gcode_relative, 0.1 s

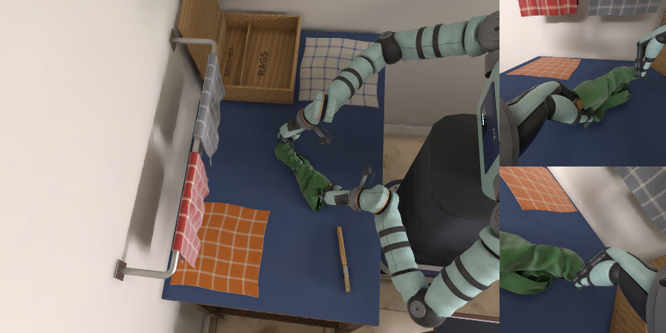R 588 -52 65, -1 0 -100, 98 17 -1, 0, tips 9 36 105, 18 35 103, 5 47 108. L 471 73 35, 33 -62 -71, -88 -47 0, 0, tips 13 -32 106, 18 -43 106, 4 -39 106. Base. Camera 519 560 1364, 13 -37 -92, -99 -12 -9

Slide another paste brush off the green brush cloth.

G4 P0
